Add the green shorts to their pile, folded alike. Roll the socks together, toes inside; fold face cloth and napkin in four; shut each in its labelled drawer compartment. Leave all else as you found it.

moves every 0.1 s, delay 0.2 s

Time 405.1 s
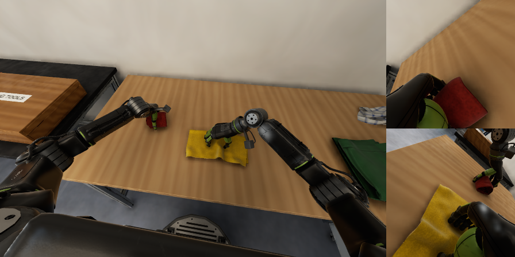C551 R528639340497600500402497518059t515510624i521583625m504584625r487583622l472585609e595598276 L453638379500600502502502400080t515499625i520405627m504404626r487406622l473409608e402587296 E509552

Rt501519499i500492500m500496500 Lt500488501i500503500m500503500
Rt502530496i500486499m500493499 Lt501479500i500509501m500506500
Rt503532493i500484498m500491498r500498500l500498500 Lt501482499i500508501r500501500
Rt502522494i500486497m500490498r500494500l500494500 Lt501482498i500510500m500507500r500503500l499499500
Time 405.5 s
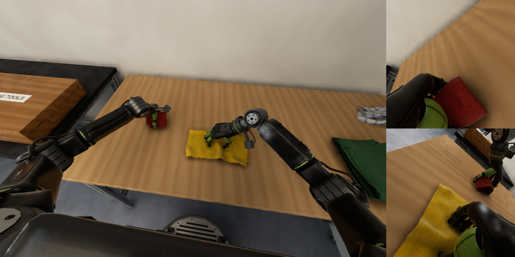C551 R528639340498600500402498518048t515517624i521580625m504582625r487579622l472581609e595598277 L453638379500600502502502400072t515493626i521406627m504406626r487406622l473409608e402587296 E509552

Rt500506499i500492499m500492500r500492500l500492500 Lt500489497i500511498m500509499r500510500l499505501
Rt499495503i500497500r500492500l500492500 Lt500496498i500506498m500510499r500512500l499506501
Rt499493503i500500501m500499501r500496500l500496500 Lt500503499i500503498m500505499r500508500l500504500
Rt499487503i500504501m500502501r500502500l500502500 Lt499513501i500495499m500497500r500498500l500498499
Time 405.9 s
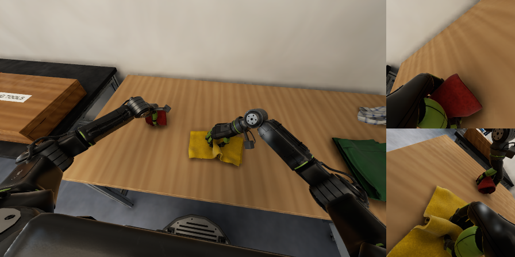C551 R528639340497600500402497518014t517541619i521567624m504572624r488573622l472575609e595598276 L453638379500600502502502400044t516474624i521417627m504414625r487410622l472410609e402587296 E509552

Rt499482503i500508501m500505501r500507500l500507500 Lt499521502i500491500m500490501r500491500l501495499
Rt499482503i500509501m500506501r500507500l500507500 Lt499521501i500490500m500490501r500490500l500493499
Rt499484502i500509501m500505501
Rt499487501i500507500m500504500 Ll500497499
